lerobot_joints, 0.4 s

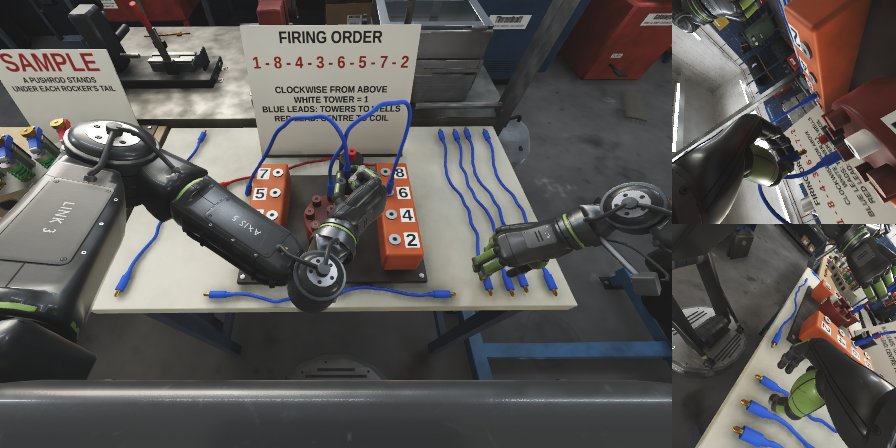R joints 61 87 -85 113 -62 56 100, 310 -321 911, 1 -1 -100, 0 100 -1, 40, tips 15 19 124, 24 74 125, 6 74 125, -10 40 66, -21 39 59. L joints 80 14 -114 129 -18 -97 19, 435 -25 1052, 96 27 -12, -27 96 0, 7, tips 13 -34 124, 24 -56 125, 6 -57 125, -10 -43 56, -22 -42 51. Torso joints 474. Base. Head 0 57. Camera 92 -3 1429, 54 0 -84, 0 -100 0
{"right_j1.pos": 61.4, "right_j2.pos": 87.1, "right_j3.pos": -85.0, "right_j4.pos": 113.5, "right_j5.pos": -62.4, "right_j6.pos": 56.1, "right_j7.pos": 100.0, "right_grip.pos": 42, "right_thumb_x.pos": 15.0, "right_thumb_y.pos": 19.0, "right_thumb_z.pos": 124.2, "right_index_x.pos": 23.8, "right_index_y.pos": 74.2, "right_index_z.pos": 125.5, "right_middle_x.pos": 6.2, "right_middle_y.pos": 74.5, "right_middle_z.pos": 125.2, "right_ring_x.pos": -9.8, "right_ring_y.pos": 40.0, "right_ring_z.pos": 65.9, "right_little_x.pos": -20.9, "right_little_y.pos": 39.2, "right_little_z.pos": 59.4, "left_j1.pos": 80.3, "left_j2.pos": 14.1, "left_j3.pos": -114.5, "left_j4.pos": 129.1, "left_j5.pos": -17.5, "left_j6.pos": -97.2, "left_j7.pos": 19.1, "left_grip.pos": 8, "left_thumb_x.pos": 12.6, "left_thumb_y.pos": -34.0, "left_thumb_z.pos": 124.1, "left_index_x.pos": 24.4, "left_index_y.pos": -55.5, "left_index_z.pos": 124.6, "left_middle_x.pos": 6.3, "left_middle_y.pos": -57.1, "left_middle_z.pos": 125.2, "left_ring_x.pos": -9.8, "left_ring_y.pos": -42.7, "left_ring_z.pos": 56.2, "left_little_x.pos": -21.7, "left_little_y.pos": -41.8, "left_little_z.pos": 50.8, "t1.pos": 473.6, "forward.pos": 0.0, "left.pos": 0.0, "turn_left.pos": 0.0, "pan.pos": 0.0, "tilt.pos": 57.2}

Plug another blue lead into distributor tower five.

{"right_j1.pos": 61.5, "right_j2.pos": 87.1, "right_j3.pos": -84.9, "right_j4.pos": 113.6, "right_j5.pos": -62.4, "right_j6.pos": 56.3, "right_j7.pos": 100.1, "right_grip.pos": 42, "right_thumb_x.pos": 15.0, "right_thumb_y.pos": 19.3, "right_thumb_z.pos": 124.0, "right_index_x.pos": 23.9, "right_index_y.pos": 74.9, "right_index_z.pos": 125.1, "right_middle_x.pos": 6.2, "right_middle_y.pos": 74.4, "right_middle_z.pos": 125.2, "right_ring_x.pos": -9.9, "right_ring_y.pos": 39.9, "right_ring_z.pos": 65.9, "right_little_x.pos": -20.6, "right_little_y.pos": 39.2, "right_little_z.pos": 59.4, "left_j1.pos": 74.3, "left_j2.pos": 13.4, "left_j3.pos": -117.7, "left_j4.pos": 123.0, "left_j5.pos": -25.8, "left_j6.pos": -95.3, "left_j7.pos": 21.2, "left_grip.pos": 0, "left_thumb_x.pos": 19.2, "left_thumb_y.pos": -79.1, "left_thumb_z.pos": 98.0, "left_index_x.pos": 20.6, "left_index_y.pos": -40.6, "left_index_z.pos": 117.6, "left_middle_x.pos": 4.2, "left_middle_y.pos": -30.2, "left_middle_z.pos": 106.2, "left_ring_x.pos": -10.1, "left_ring_y.pos": -42.1, "left_ring_z.pos": 56.0, "left_little_x.pos": -21.3, "left_little_y.pos": -41.8, "left_little_z.pos": 50.7, "t1.pos": 472.3, "forward.pos": 0.0, "left.pos": 0.0, "turn_left.pos": 0.0, "pan.pos": 0.0, "tilt.pos": 57.2}
